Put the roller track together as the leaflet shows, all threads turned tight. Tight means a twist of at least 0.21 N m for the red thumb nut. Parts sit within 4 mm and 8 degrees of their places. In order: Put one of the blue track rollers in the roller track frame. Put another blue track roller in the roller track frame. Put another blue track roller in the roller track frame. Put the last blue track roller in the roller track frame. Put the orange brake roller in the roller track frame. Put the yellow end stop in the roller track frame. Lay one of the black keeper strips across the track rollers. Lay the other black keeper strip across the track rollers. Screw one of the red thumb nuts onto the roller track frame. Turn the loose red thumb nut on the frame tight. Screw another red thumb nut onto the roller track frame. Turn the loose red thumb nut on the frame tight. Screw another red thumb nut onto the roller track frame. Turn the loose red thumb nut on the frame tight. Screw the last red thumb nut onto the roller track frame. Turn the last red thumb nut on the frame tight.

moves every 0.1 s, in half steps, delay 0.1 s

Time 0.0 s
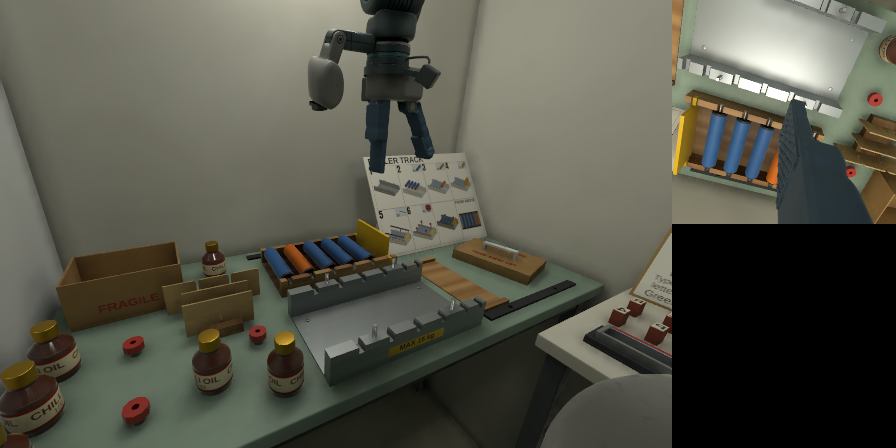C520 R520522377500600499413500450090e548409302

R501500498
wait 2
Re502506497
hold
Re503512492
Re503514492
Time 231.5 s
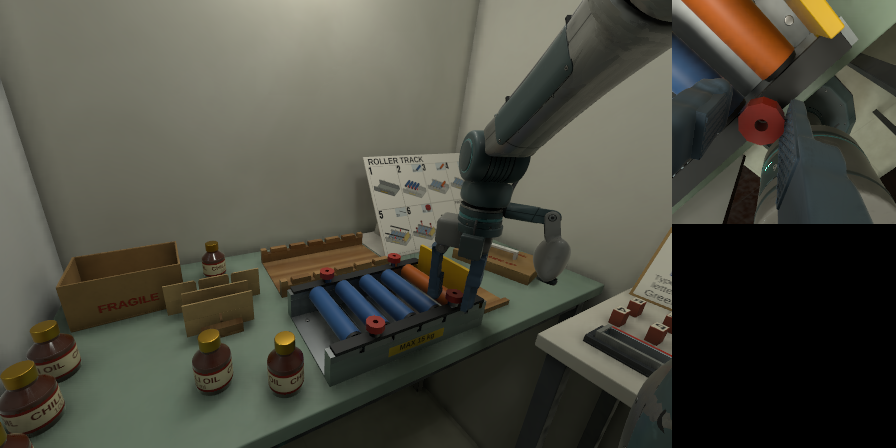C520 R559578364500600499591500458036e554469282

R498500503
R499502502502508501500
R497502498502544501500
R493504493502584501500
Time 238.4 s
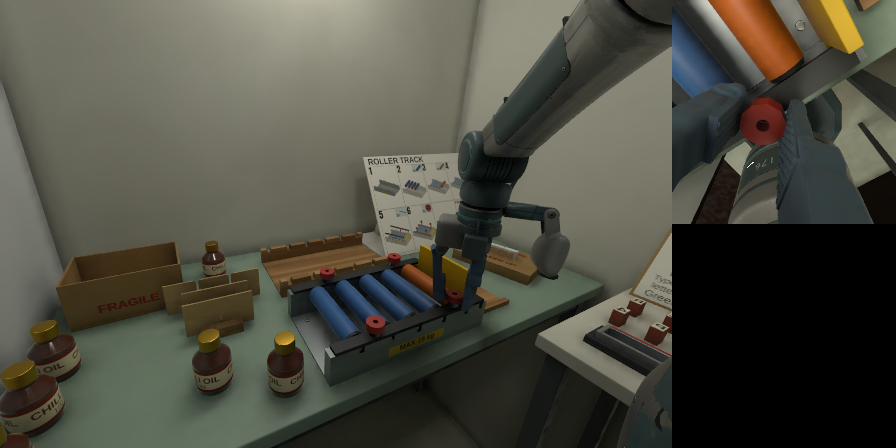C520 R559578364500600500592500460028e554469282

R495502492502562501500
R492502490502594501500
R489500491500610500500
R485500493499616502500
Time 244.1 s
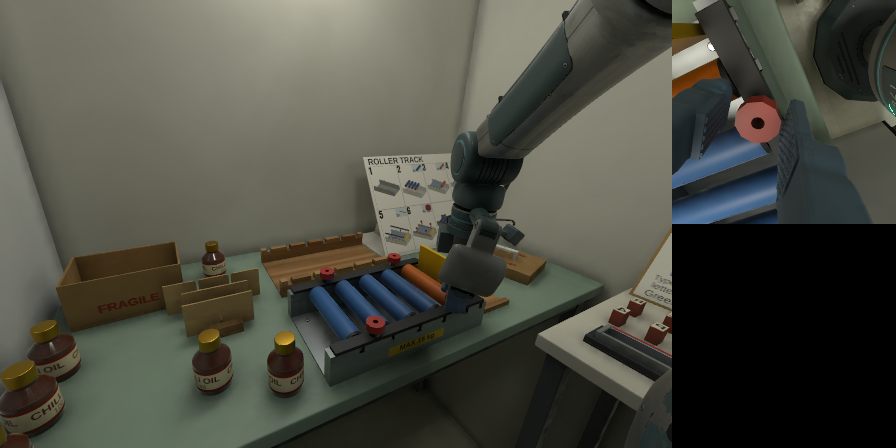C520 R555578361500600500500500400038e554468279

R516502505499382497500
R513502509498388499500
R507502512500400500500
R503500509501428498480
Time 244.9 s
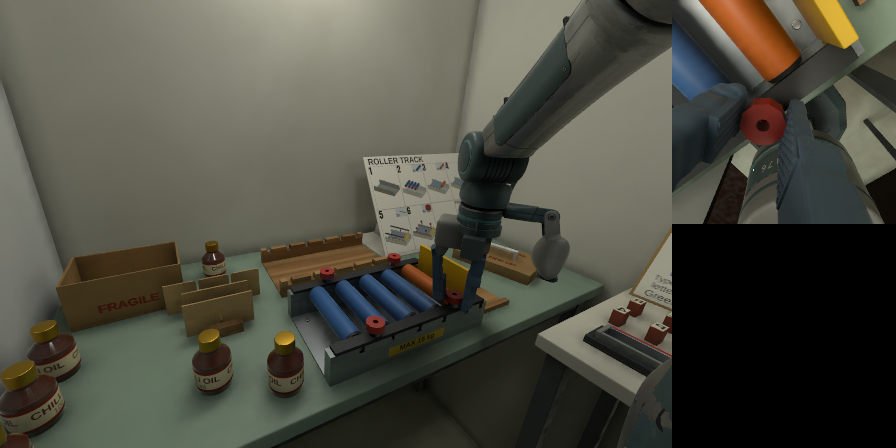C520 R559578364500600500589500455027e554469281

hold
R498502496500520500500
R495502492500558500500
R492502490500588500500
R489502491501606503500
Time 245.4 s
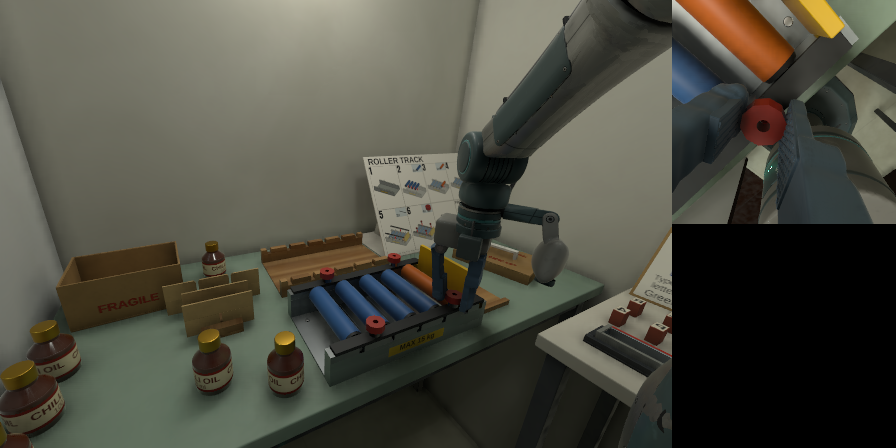C520 R558578363501600500572500431027e554469280

R487502491501616503500
R484502495501618503500
R485502497501618503500
R483502501501618503500
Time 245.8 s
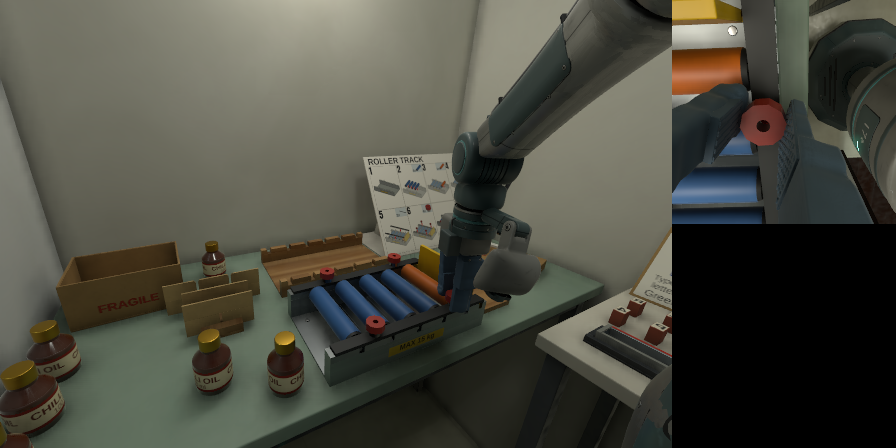C520 R555578362501600500494500400027e554469280

R485502505501616503500
R486502507502616504500
R489502510503618502500
R490502512502618501500
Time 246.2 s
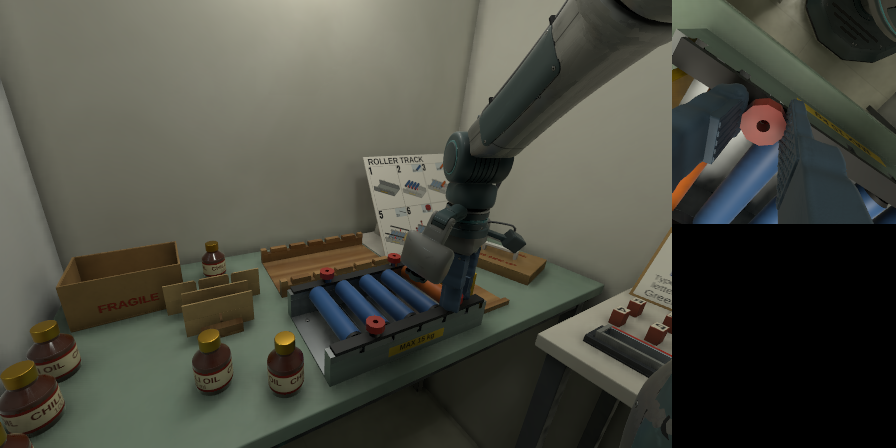C520 R553579363500600500418500442027e553469281

R494502513502618501500
R497502515503618502500
R500502514503618502500
R503502514502618501500
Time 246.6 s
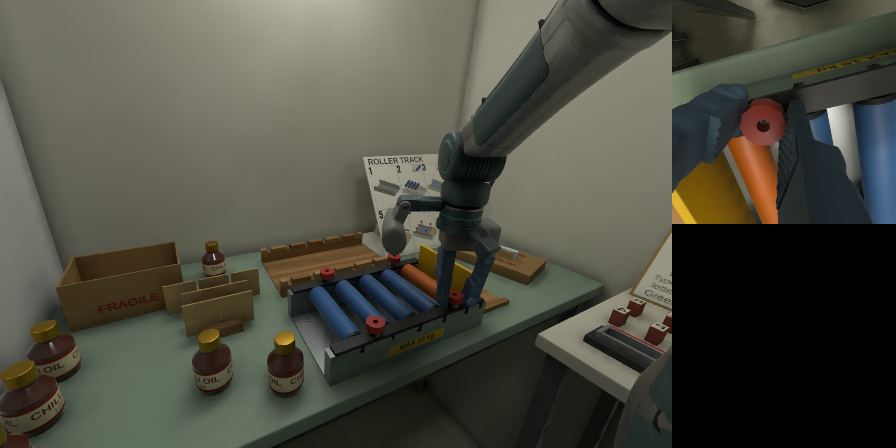C520 R552579366500600499404501528027e553469284

R507502512502618501500
R510502511502618501500
R512502508502618501500
R514502504503618499500
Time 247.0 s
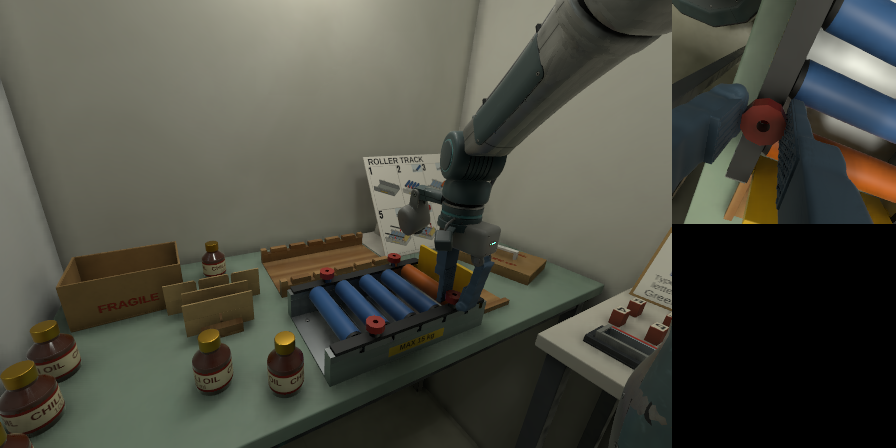C520 R554579368500600499462501592027e554469286

R513502501503618499500
R514502497503618499500
R513502494503618499500
R513502491503620499500
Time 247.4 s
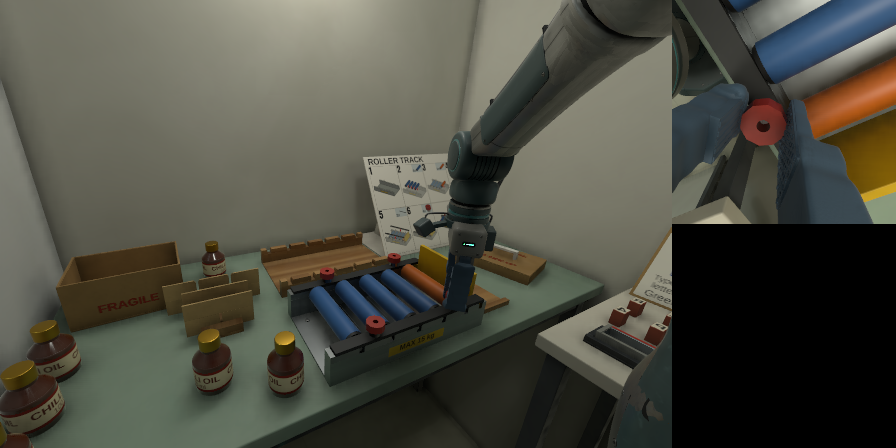C520 R557579368500600499548501588027e554469286

R509502489503612499500
R508502488501600498500
R504502491500572500500
R502502494500534500500
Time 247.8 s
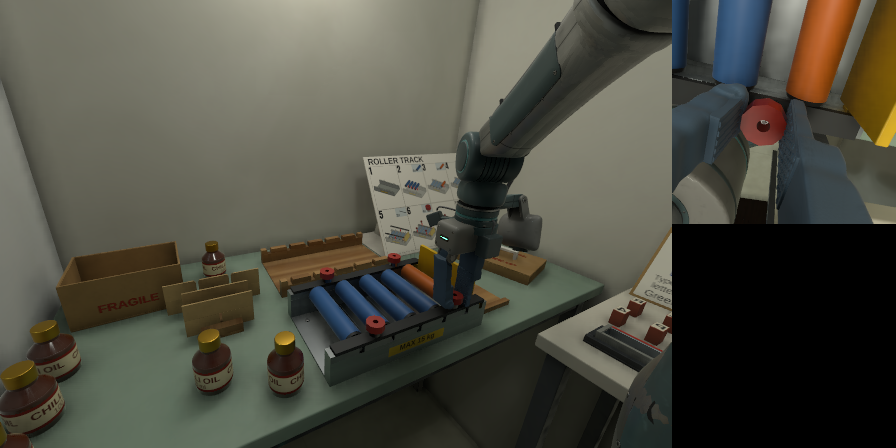C520 R559579366500600500596500527027e554469284

hold
hold
R501502498500500500511
hold
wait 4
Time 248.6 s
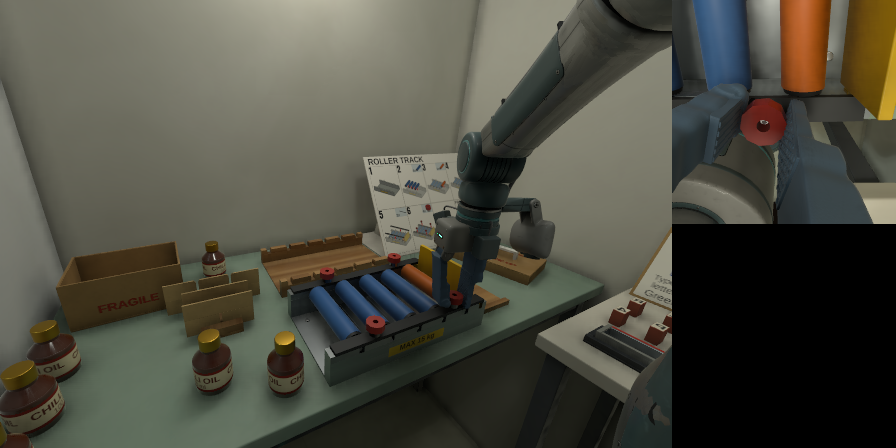C520 R559579366500600500598500519027e554469284

hold
hold
R500502500501492498500
R500502504501456498500
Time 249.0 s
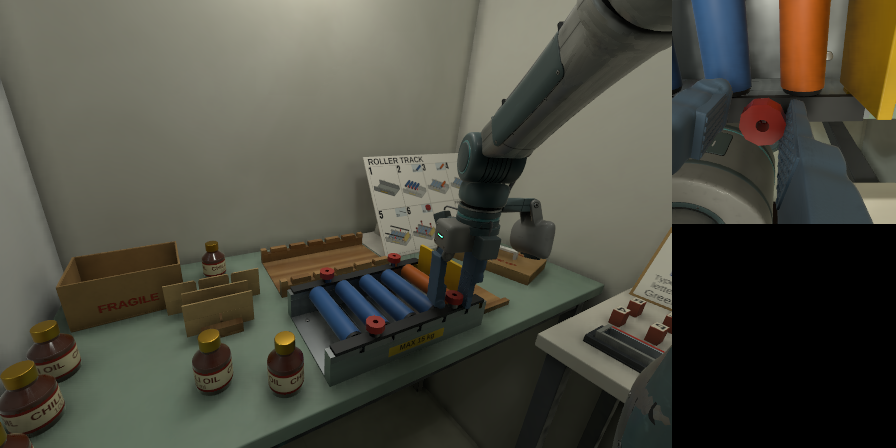C520 R559579366500600500598500520038e554469284

R499500509500418500500
R496500514500394500500
R490502512500384500500
R486502507500382500500
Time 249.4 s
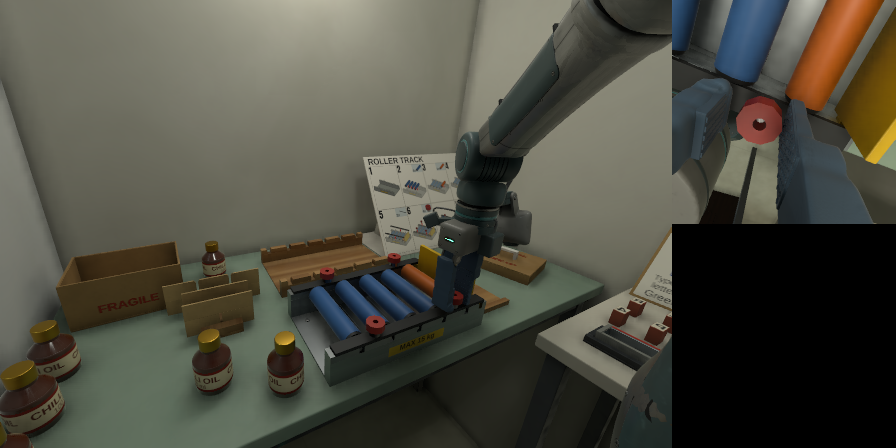C520 R558579369500600500567500574038e554469286

R483502504500382500500
R483500501501382498500
R483500496501382498500
R484502492500382500500
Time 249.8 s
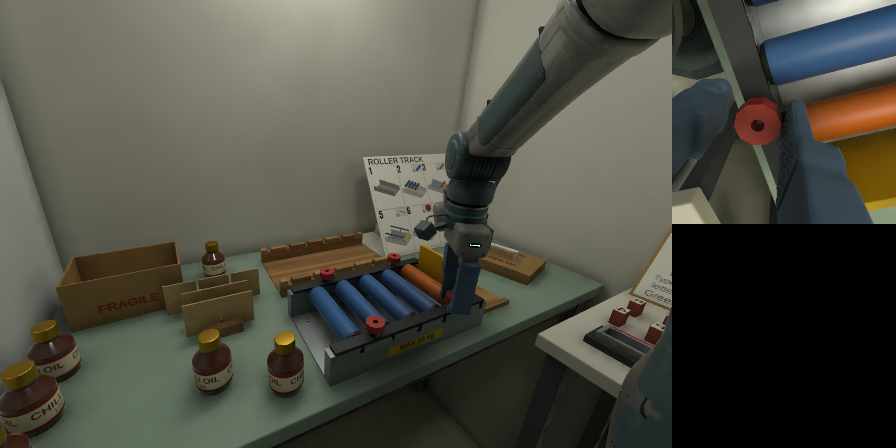C520 R555579370500600500483500599038e554469286

R485502490500384500500
R487500487500384500500
R491500485500382500500
R495502482498382499500
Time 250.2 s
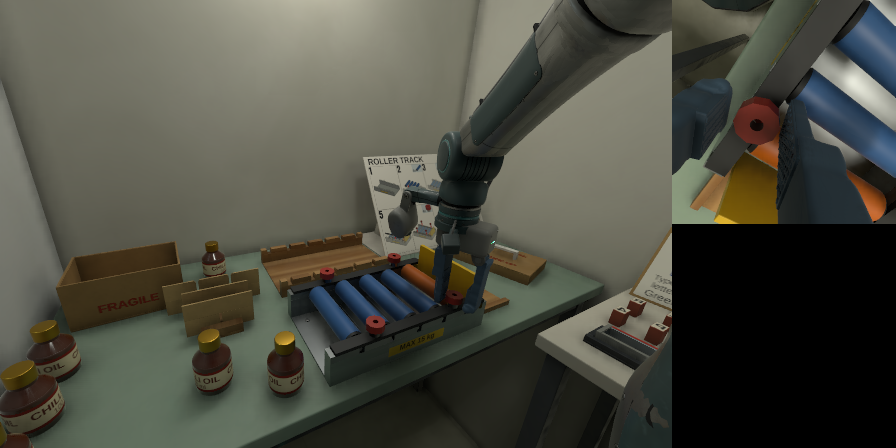C520 R552579367500600500413500549038e553469284

R498502482498382499500
R502502482500382500500
R506502483500382500500
R509500482498382499500
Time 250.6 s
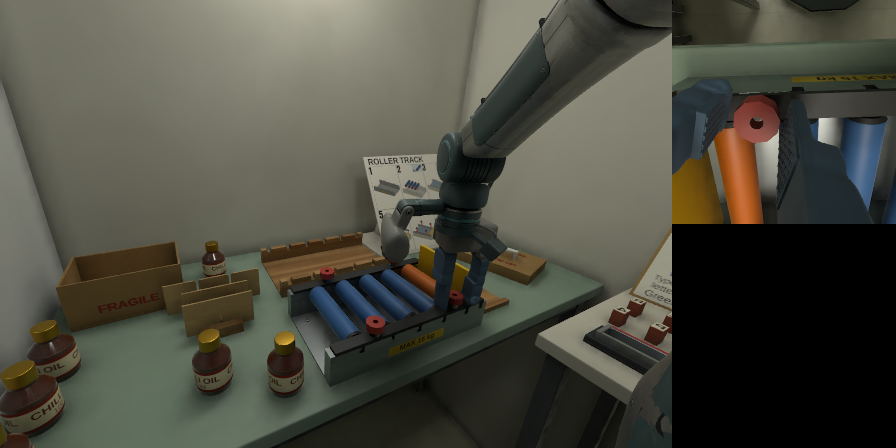C520 R552579364500600501407500462038e553469281

R511500486498382499500
R515502488498382499500
R517502492498382499500
R518502498501382498500
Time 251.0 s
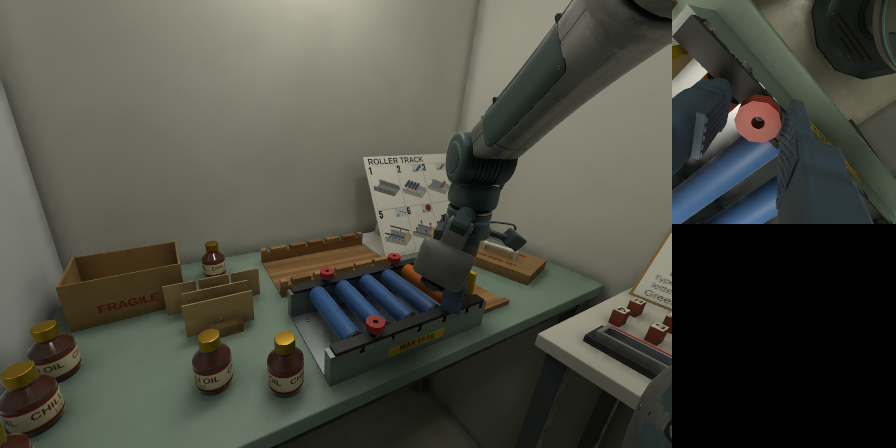C520 R554579361500600500472500404038e554469279

R518502502501382498500
R517502504499384497500
R515502507498384499500
R510502511500388500500
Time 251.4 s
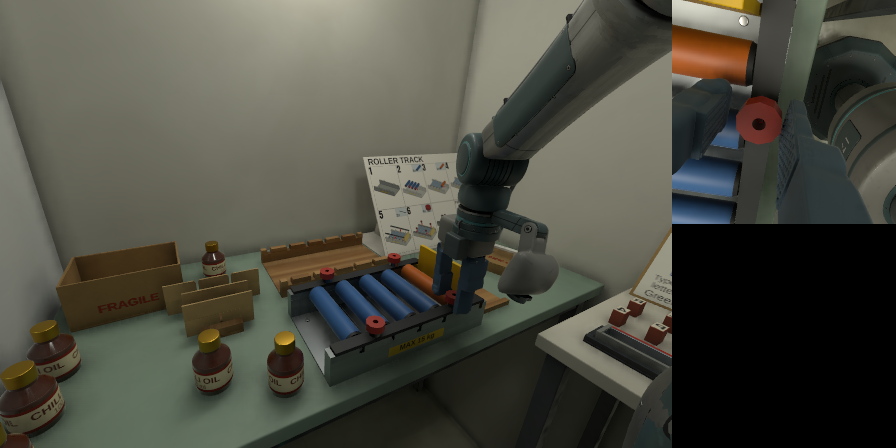C520 R558579362500600500557500418038e554469280

R504500512501400498480
R500500507501440498500
hold
R500502500500498500500
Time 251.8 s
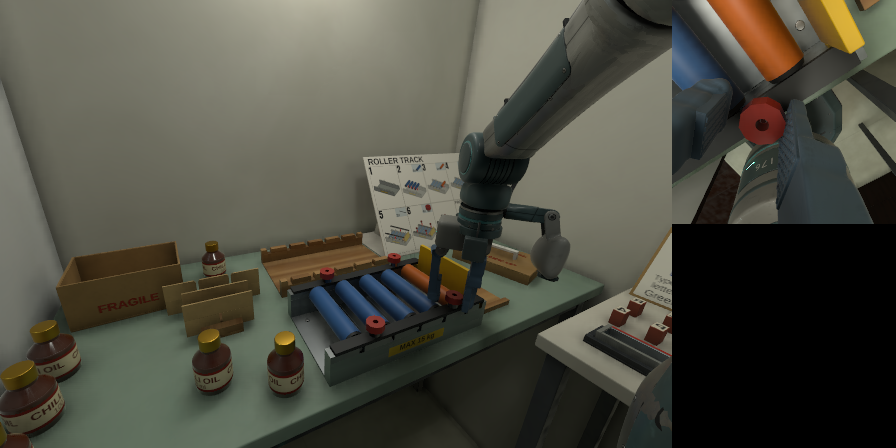C520 R559579364500600500593500463031e554469282

hold
hold
R499502497500508500500
R497502493500544500500
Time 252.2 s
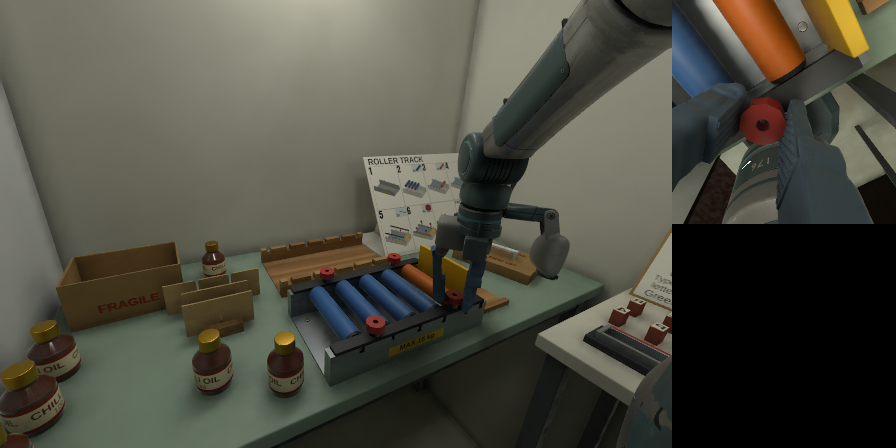C520 R559579364500600500593500463028e554469282

R494502491502584501500
R490502489502606501500
R488502490499614502500
R485502493499618502500
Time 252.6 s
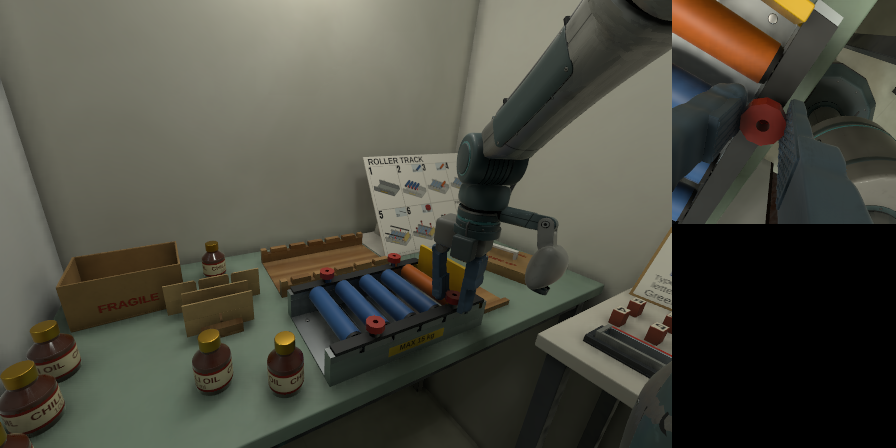C520 R557579362500600501552500415028e554469280

R486502496501618503500
R484502499501618503500
R484502502501618503500
R485502505501618503500
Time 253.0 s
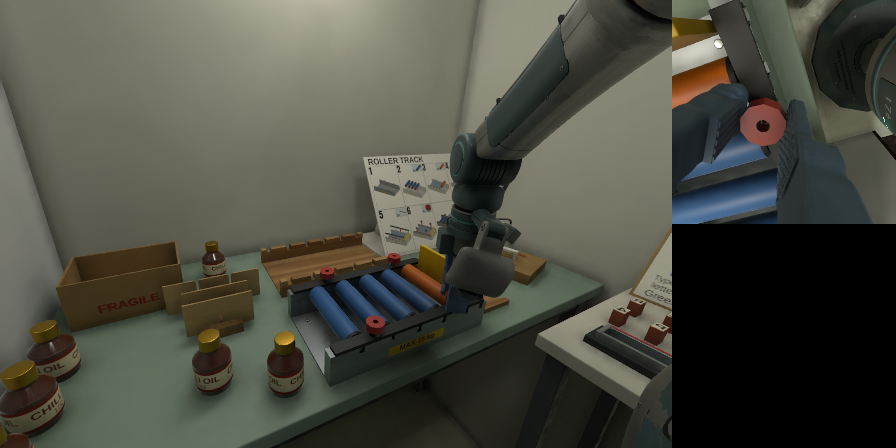C520 R554579362500600500465500406027e553469280

R487502509502618501500
R489502510502618501500
R492502512503616502500
R494502513503616502500
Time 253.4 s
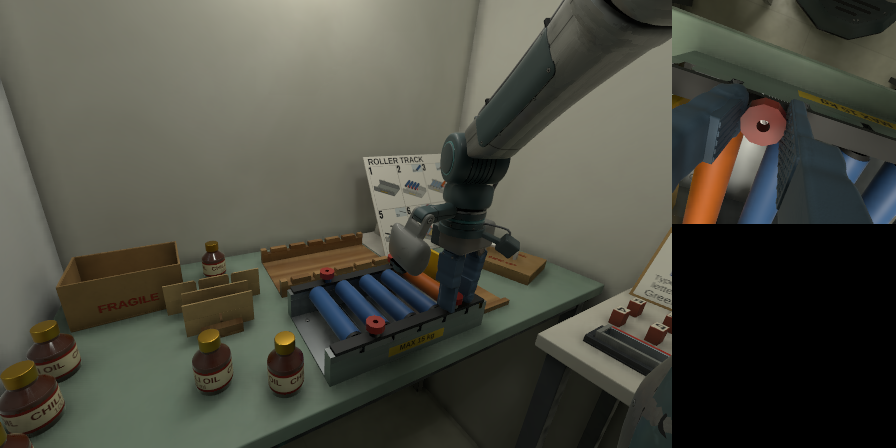C520 R552579364501600499405501468027e553469282

R499502513502618501500
R501502513502618501500
R504502512503618502500
R508502510503618502500
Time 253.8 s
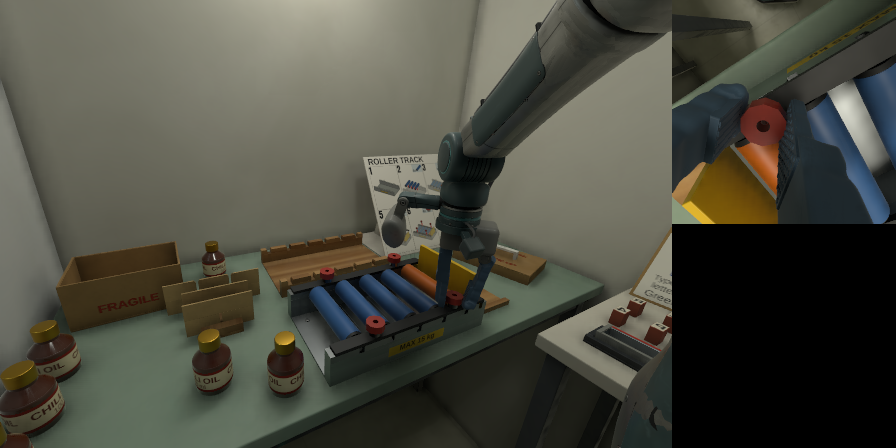C520 R553579367501600499416501554027e553469285

R509502508502618501500
R513502506502618501500
R512502503502618501500
R514502500502618501500
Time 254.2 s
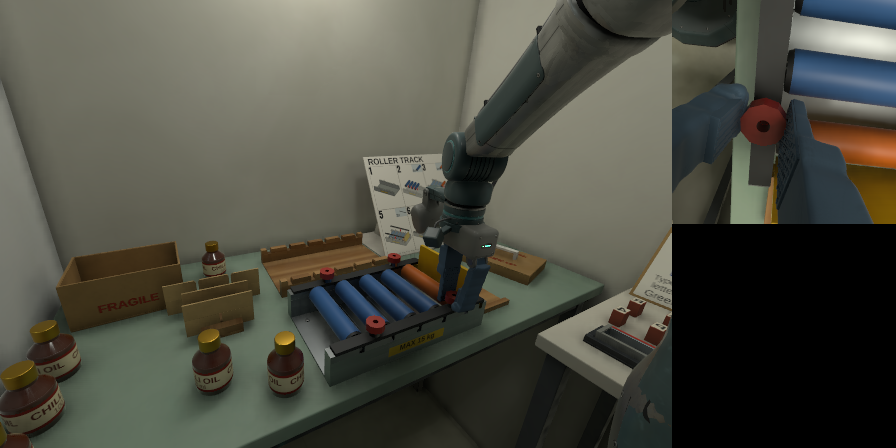C520 R555579369500600499490501599027e554469287

R514502497503618499500
R513502491503620499500
R511502490503618499500
R508502488501612498500
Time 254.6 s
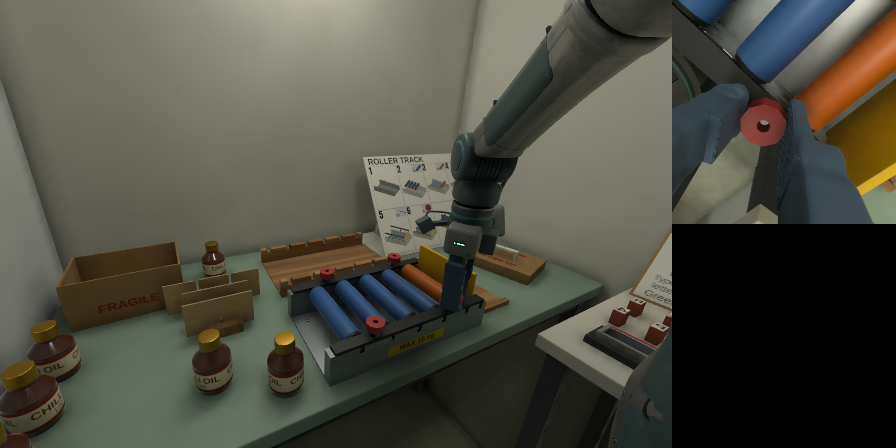C520 R558579368499600500572501570027e554469285

R506502487500598500500
R503502492500560500500
hold
hold
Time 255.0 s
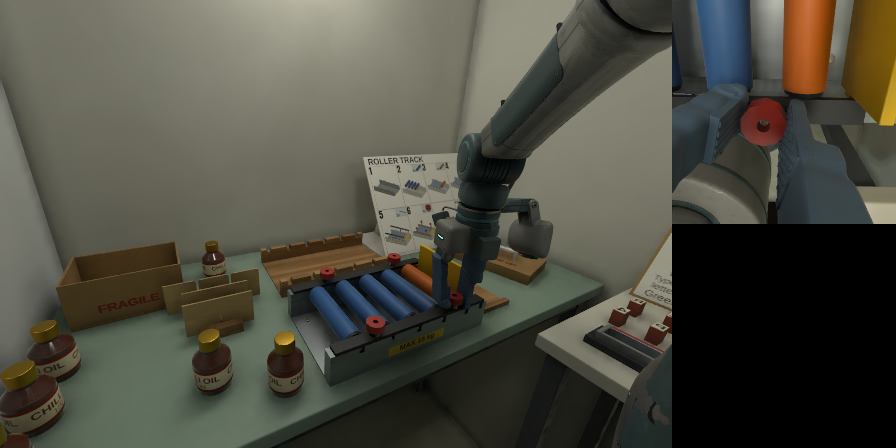C520 R559579366500600500598500519027e554469284

hold
R501502498501500498511
hold
hold
R501502498500500500500
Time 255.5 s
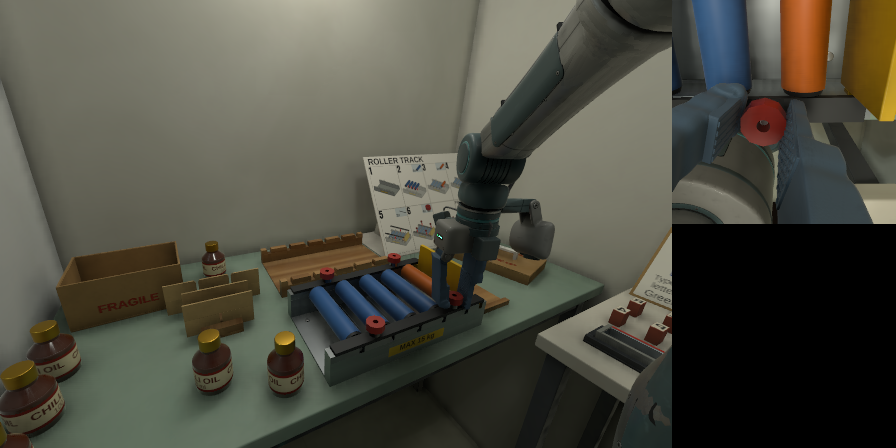C520 R559579366500600500598500519038e554469284

R500500500500488500500
R502500504500466500500
R502500508500436500500
R495502511500406500500
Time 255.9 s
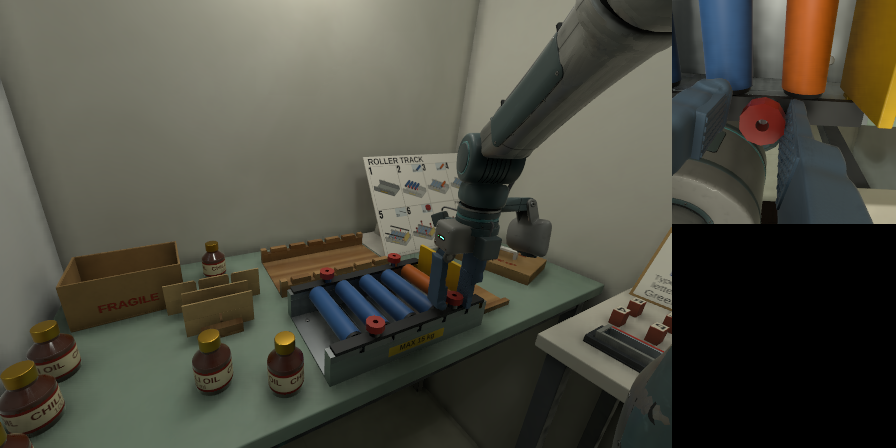C520 R559579367500600500593500537038e554469285

R491502511501388498500
R487502509501384498500
R484500506500382500500
R482500502500382500500
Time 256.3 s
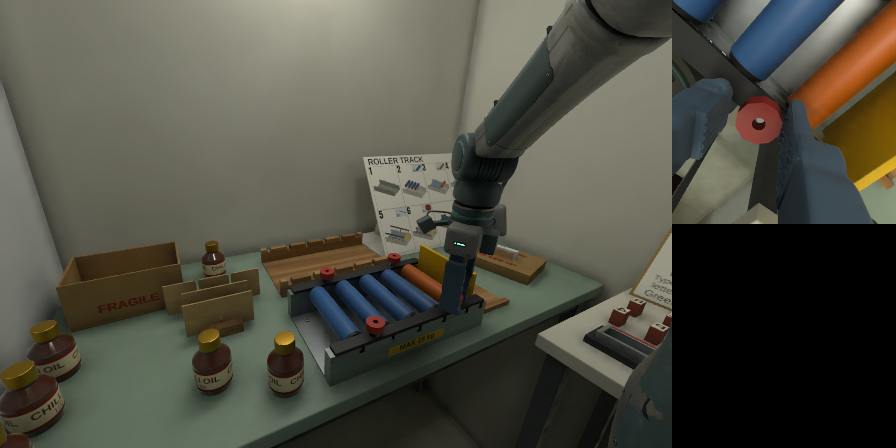C520 R557579369500600500535500594038e554469287

R482502498500382500500
R483502494500382500500
R485502490500382500500
R487500487500382500500
